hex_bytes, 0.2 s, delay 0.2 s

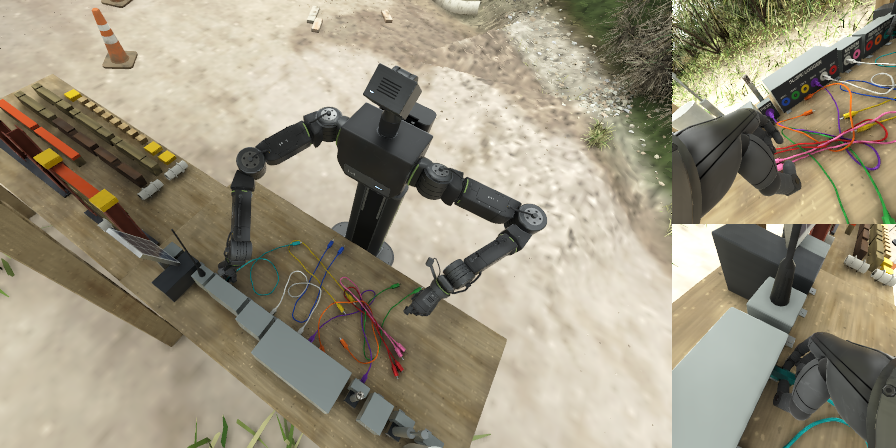R -291 1146 437, 10 88 -46, -75 37 55, 3, tips 11 28 89, 15 49 91, 6 38 52, -9 36 47, -19 35 43. L 333 1010 327, -20 97 16, 63 1 78, 16, tips 14 -20 90, 14 -59 91, 5 -36 62, -9 -34 56, -18 -33 50. Base. Camera 1182, 8 85 52, 100 -9 0

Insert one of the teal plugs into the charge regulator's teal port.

7F9800800800800800FFF7F67E980F7F981B821800800800800800800800800800800800800800800800CCB800800800800800800800800800800800800800800800803803803
